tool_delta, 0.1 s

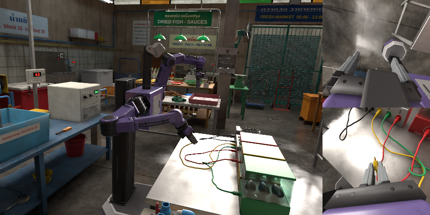R 207 466 1215, 58 75 33, 50 0 -87, 14. L 328 245 1936, 0 100 0, -25 0 -97, 94. Base. Camera 1357, 1 22 97, 100 -5 0

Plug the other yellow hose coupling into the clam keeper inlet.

R481573488483500519486 L500500500 B500500500
